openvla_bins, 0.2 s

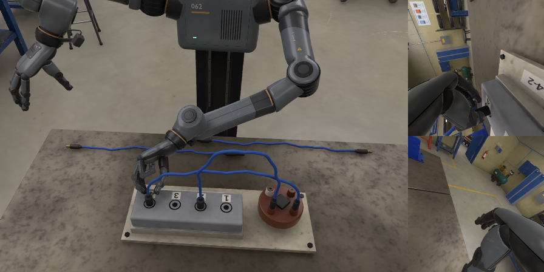R -410 -107 858, 0 70 71, -78 44 -44, 96, tips 17 -13 122, 29 106 123, 6 107 125, -18 107 121. L -146 145 906, -5 97 -23, 100 4 -7, 17, tips 16 -31 124, 25 -64 124, 6 -64 125, -14 -43 56. Base. Camera 856, 0 -71 -71

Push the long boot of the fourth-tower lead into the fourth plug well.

128 128 128 128 128 128 255 128 128 128 128 128 128 128 128 128 128 128 128 130 96 137 134 135 130 79 128 134 128 129 122 128 128 122 128 128 129 131 128 128 128
